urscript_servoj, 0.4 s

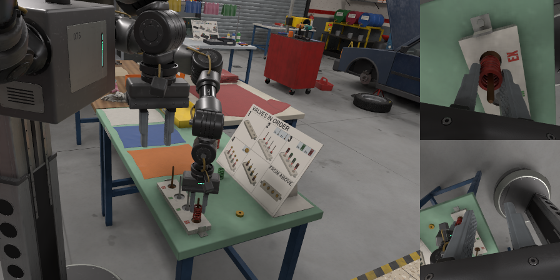R joints 140 41 -126 128 -68 28 -129, 419 -291 412, 0 0 -100, -87 -50 0, 36. L joints 81 -7 -118 75 -61 -2 93, 484 -13 64, 0 0 -100, -99 -16 0, 25. Torso joints 846. Base. Camera 593 -883 697, -10 91 -41, 98 16 11
servoj([2.4355, 0.7079, -2.1916, 2.2289, -1.1803, 0.4903, -2.2505]) # right
rq_move(172) # right
servoj([1.4220, -0.1221, -2.0680, 1.3102, -1.0724, -0.0262, 1.6254]) # left
rq_move(197) # left
set_torso([0.846])
set_base([0.000, 0.000, 0.0000])

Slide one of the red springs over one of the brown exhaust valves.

servoj([1.4064, -0.1270, -2.0759, 1.2886, -1.0629, -0.0295, 1.6128]) # left
rq_move(255) # left
set_base([0.000, 0.000, 0.0005])
